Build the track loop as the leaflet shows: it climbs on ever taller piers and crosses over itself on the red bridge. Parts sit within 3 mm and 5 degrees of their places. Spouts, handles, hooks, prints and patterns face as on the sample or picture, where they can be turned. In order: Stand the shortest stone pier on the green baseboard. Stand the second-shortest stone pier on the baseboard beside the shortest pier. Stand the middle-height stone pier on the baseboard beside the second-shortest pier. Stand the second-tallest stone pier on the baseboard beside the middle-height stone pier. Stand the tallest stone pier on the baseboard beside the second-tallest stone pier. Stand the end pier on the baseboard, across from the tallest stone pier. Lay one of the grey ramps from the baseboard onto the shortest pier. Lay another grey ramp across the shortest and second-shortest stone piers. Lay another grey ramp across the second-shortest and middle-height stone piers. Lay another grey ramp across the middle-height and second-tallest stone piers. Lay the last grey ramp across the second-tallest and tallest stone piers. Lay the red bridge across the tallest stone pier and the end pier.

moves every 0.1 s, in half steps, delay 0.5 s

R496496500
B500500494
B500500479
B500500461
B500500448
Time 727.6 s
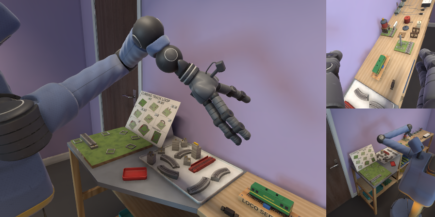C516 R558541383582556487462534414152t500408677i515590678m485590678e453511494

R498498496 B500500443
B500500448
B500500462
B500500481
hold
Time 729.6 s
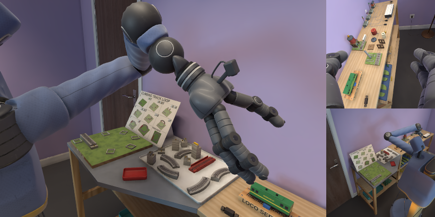C516 R549538334572559463438530428134t500420677i515578679m485578679e473512470

R448438464486538507500t500515501i500489501m500489501e541572486
R445434471484538507500t500500499i500501499m500501499e533564488
R445432471486538505500i500504499m500504499e528544489
R445430473486538505500i500507499m500507499e524534489
R443432479486538505500
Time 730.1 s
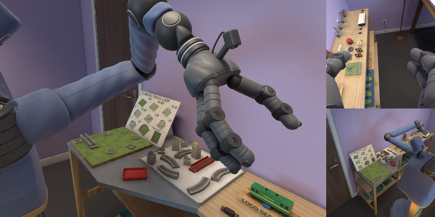C516 R539527318551561440417517447124t500425677i515571679m485571679e476517469

R444430491484538503500
R442430501484538501500
R440428505484538499500
R442428507484538499500
R441430515484538499500
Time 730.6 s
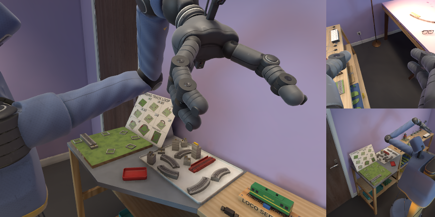C516 R525511310525555420403508476124t500426677i515572678m485572678e484527466

R443432525484536497500
R444434535482536497500
R444434539482538497500
R446438545484538497500
R446440551484538495500
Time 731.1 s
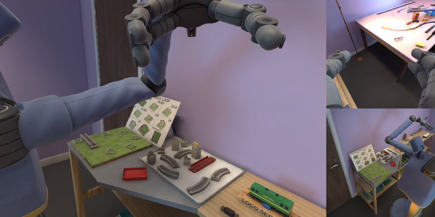C516 R510493310496544410401508508125t500426676i515573678m485573678e488534464

R449444558482536495500
R451446562482536495500
R451450570482538495500
R455456574484538495500
R458462580484538495500
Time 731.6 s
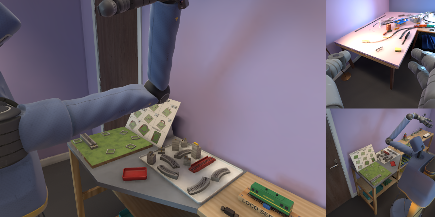C516 R495476320469532410408515537125t500426676i515573678m485573678e492541461

R458466586484538497500
R460472590486538497500
R460476592488540497500
R458480592490540496500
R456484590492540498500
